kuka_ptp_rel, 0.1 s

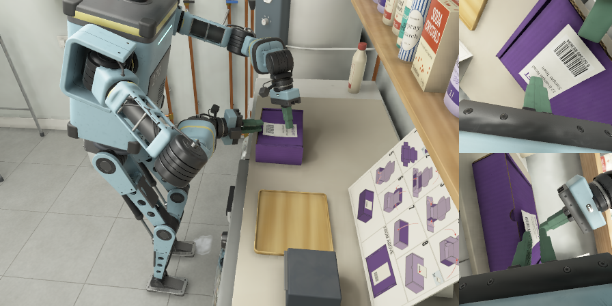R joints 81 42 -114 130 -37 -72 -163, 436 -78 960, 90 41 -17, 17 1 98, 14. L joints 85 8 -73 80 62 -78 100, 537 -65 960, 21 -31 -93, -50 78 -37, 0. Torso joints 482. Base. Camera 473 -1098 1631, -11 79 -61, 99 11 -3

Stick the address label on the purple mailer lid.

R: PTP_REL {A1 1.42, A2 5.11, A3 -1.41, A4 0.39, A5 -4.10, A6 6.91, A7 3.32}
L: PTP_REL {A1 -0.17, A2 0.53, A3 -1.30, A4 0.72, A5 -0.04, A6 1.08, A7 0.80}
L: GRIP(0.3)
